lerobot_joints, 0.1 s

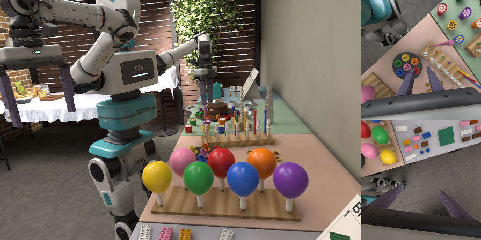R joints 123 -7 83 96 56 96 87, 310 -521 409, 0 0 -100, 0 -100 0, 128. L joints 134 58 -124 127 -69 81 -127, 347 244 269, -1 0 -100, 13 99 -1, 40. Torso joints 388. Base. Camera 946 -825 550, -56 78 -29, 82 56 -8
{"right_j1.pos": 123.0, "right_j2.pos": -7.0, "right_j3.pos": 83.1, "right_j4.pos": 95.9, "right_j5.pos": 56.1, "right_j6.pos": 96.3, "right_j7.pos": 87.0, "right_grip.pos": 100, "left_j1.pos": 133.6, "left_j2.pos": 58.1, "left_j3.pos": -123.8, "left_j4.pos": 127.0, "left_j5.pos": -69.4, "left_j6.pos": 81.1, "left_j7.pos": -126.7, "left_grip.pos": 31, "t1.pos": 388.1, "forward.pos": 0.0, "left.pos": 0.0, "turn_left.pos": 0.0}

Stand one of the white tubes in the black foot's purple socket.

{"right_j1.pos": 123.1, "right_j2.pos": -7.0, "right_j3.pos": 83.0, "right_j4.pos": 95.9, "right_j5.pos": 56.0, "right_j6.pos": 96.4, "right_j7.pos": 87.0, "right_grip.pos": 100, "left_j1.pos": 126.2, "left_j2.pos": 64.3, "left_j3.pos": -124.2, "left_j4.pos": 132.0, "left_j5.pos": -79.4, "left_j6.pos": 79.7, "left_j7.pos": -127.1, "left_grip.pos": 31, "t1.pos": 387.3, "forward.pos": -0.2, "left.pos": 0.0, "turn_left.pos": 0.0}
